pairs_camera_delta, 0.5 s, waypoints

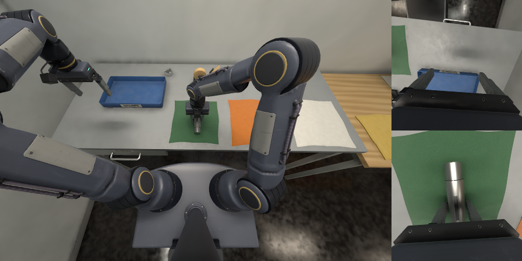R 8 -64 719, 0 45 89, 100 -1 0, 44. L -410 -153 525, 0 45 89, -100 0 0, 110. Base. Head 0 63. Camera 1489, 0 -45 -89

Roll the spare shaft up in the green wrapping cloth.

R: position x=+1 y=-1 z=-3 rotation rx=+0.0 ry=+0.1 rz=+0.0 grip=+18 | L: position x=+0 y=+0 z=+0 grip=-40 | base forward=+1 left=+0 turn_left=+0.0
